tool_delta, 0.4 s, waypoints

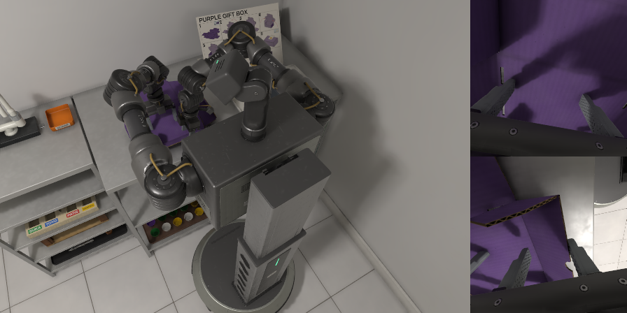R -175 1046 850, -15 99 -5, 48 3 -88, 59. L -294 1075 935, 9 98 -16, 87 0 49, 104. Base. Camera 1091, 2 82 57, 100 -3 0

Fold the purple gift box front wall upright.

R499474484498492501469 L501500510501499500501 B500500500
